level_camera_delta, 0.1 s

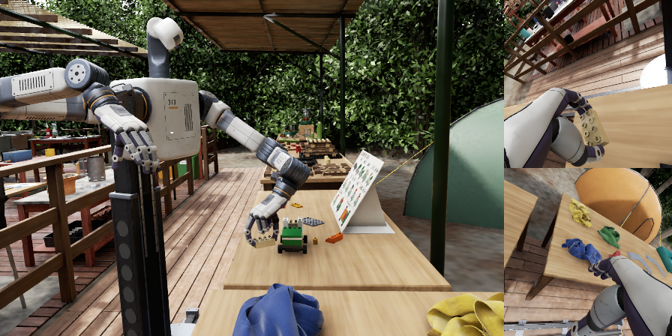R -261 112 829, 0 100 0, 88 0 -48, 96, tips 15 -12 123, 21 106 124, 4 106 125, -13 107 122, -28 104 102. L 19 383 1104, 0 100 0, 92 0 39, 58, tips 15 -11 124, 23 -84 125, 7 -84 125, -10 -43 56, -22 -42 51. Base. Camera 468, -1 15 99, 100 4 0

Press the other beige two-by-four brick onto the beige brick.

R500500500 L517478535500513500485t501480498i499509499m500511498r500500500l500500500 B500500500
